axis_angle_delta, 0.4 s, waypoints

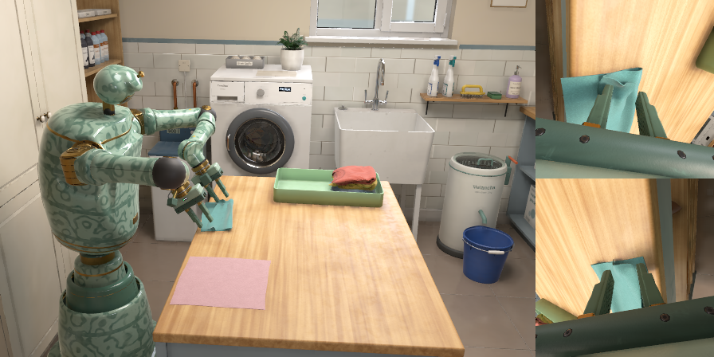R 426 -91 34, 54 -1 -84, -84 1 -54, 32. L 453 124 34, 54 -3 -84, 84 -2 54, 32. Base. Camera 703 -1603 778, -4 93 -36, 100 5 1

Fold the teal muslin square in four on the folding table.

right position: 2.6 -1.7 6.3; rotation: 0.02 1.00 -0.01 27.6
left position: 1.9 1.1 6.3; rotation: 0.03 1.00 -0.01 27.3
base: 0.0 0.0 0.0
